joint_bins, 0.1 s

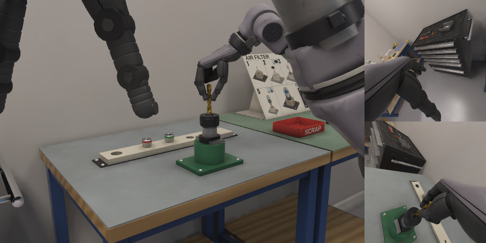R joints 5 28 129 15 -89 25, 476 -373 191, 12 -3 -99, 98 -17 12, 3, tips 15 36 124, 21 54 126, 5 54 125, -12 42 56, -28 39 51. L joints 39 0 112 0 -114 0, 560 272 291, 0 0 -100, -100 0 0, 96, tips 15 12 123, 26 -105 124, 5 -106 125, -16 -106 122, -40 -102 103. Torso joints 537. Base. Camera 451 490 330, 11 -97 -23, -99 -11 -2

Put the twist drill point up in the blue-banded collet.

128 128 128 128 128 128 0 127 122 131 129 132 130 128 131 130 128 128 128 128 128 128 128 128 128 128 128 128 255 128 128 128 128 128 128 128 128 128 128 128 128 128 128 128 128 128 128 128
